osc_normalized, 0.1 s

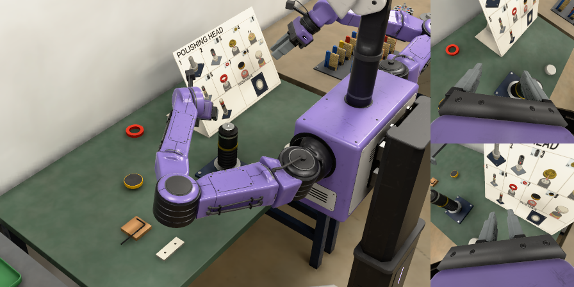R 451 -261 257, 54 46 -71, 64 -77 0, 25. L 471 101 211, 35 -63 -69, -87 -49 0, 84. Base. Camera -400 1154 1215, 47 -61 -63, -79 -62 1

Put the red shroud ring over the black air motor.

[0.000, 0.000, 0.000, 0.000, 0.000, 0.000, 0.46, 0.085, -0.001, -0.041, -0.011, -0.008, 0.073, -0.79, 0.000, 0.000, 0.000]
